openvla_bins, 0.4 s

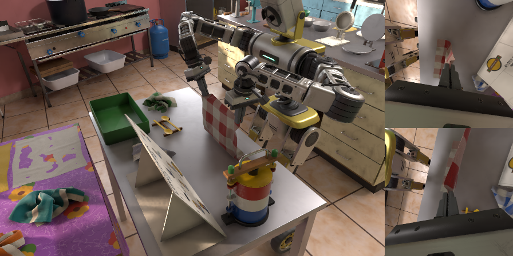R 54 -148 1204, 34 88 33, -58 47 -67, 2. L 165 -30 1021, -2 76 66, -89 28 -35, 2. Base. Camera 757, -4 -83 -56

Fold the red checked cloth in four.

106 155 133 128 128 128 2 106 155 133 128 128 128 0 128 128 128
